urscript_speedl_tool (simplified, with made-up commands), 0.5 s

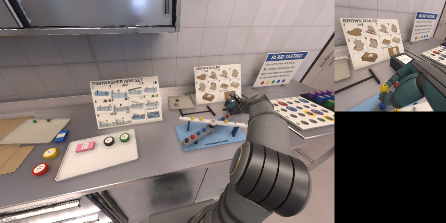R 311 380 527, -45 77 46, 71 0 71, 5, tips 13 27 104, 13 52 105, 5 37 55. Base. Camera 564, 0 61 80, 100 0 0

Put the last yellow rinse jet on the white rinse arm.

speedl(in_tool([-0.172, 0.054, -0.029, -0.15, 0.00, 0.20]), a=5)
rq_move(255)
set_thumb([-0.001, 0.001, -0.002])
set_index([0.000, 0.000, 0.000])
set_middle([0.000, 0.000, 0.000])
set_base([0.000, 0.000, 0.000])
